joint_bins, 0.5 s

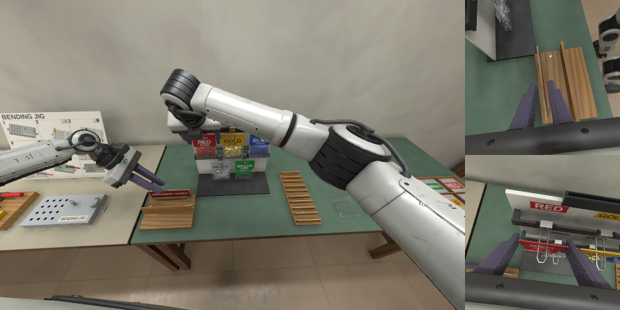R joints 84 -14 -76 66 -131 89 66, 558 157 1016, 51 8 -86, 16 -99 0, 87. L joints 65 73 -82 93 -67 62 -72, 448 322 863, 8 -51 -86, -99 -16 0, 22. Torso joints 386. Base. Head 7 45. Camera 151 10 1358, 71 8 -70, 12 -99 0

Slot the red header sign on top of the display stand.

128 128 128 128 128 128 128 173 115 120 125 117 128 115 117 43 128 128 128 128 128 128
